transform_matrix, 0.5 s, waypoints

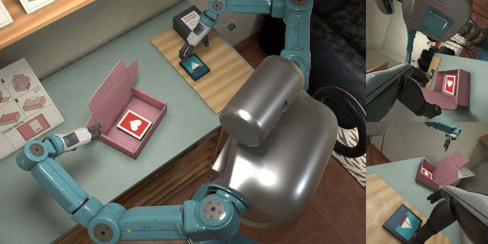R 444 -359 942, 0 0 -100, 38 92 0, 96, tips 15 -12 123, 21 106 124, 4 106 126. L 549 193 1063, 23 -41 -88, 57 79 -22, 64, tips 15 -7 124, 21 -86 126, 4 -86 125. Base. Camera 66 464 2191, 19 -38 -90, -87 -50 3
right matrix: -0.924 0.382 0.003 0.444 0.382 0.924 -0.001 -0.359 -0.003 0.000 -1.000 0.942; gripper: 0.096; thumb: 0.015 -0.012 0.123; index: 0.021 0.106 0.124; middle: 0.004 0.106 0.126
left matrix: -0.790 0.567 0.234 0.549 0.449 0.795 -0.409 0.193 -0.417 -0.218 -0.882 1.063; gripper: 0.064; thumb: 0.015 -0.007 0.124; index: 0.021 -0.086 0.126; middle: 0.004 -0.086 0.125
base: 0.000 0.000 0.000

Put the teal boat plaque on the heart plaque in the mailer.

right matrix: -0.924 0.381 0.003 0.444 0.381 0.924 -0.001 -0.356 -0.003 0.000 -1.000 0.842; index: 0.021 0.106 0.125; middle: 0.004 0.106 0.125
left matrix: -0.790 0.567 0.234 0.549 0.449 0.794 -0.409 0.193 -0.417 -0.218 -0.882 1.063; gripper: 0.065; middle: 0.004 -0.087 0.126
